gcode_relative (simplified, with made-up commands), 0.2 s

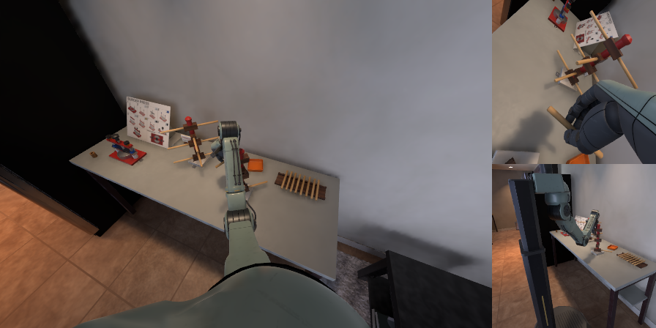R 625 371 197, 13 -20 -97, 41 91 -13, 7, tips 20 43 148, 31 70 149, 8 69 150, -14 51 68. Base. Head 23 46. Camera 104 32 798, 64 27 -72, 39 -92 0

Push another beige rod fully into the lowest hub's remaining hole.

G91 G1 X-39.6 Y14.3 Z-33.9 A0.9 B0.1 C-6.5 S0.0
